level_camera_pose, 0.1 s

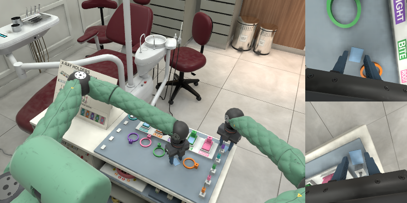R 395 1024 864, 0 100 0, 74 0 -67, 41. L 127 1024 773, 0 100 0, 88 0 47, 41. Base. Camera 1055, 1 64 77, 100 -1 0
R599756466500600500574500433041 L532756443500600500588500547041 B500500500

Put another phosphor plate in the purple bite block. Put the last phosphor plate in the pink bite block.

R599758466500600500574501433041 L532758443500600500588500547041
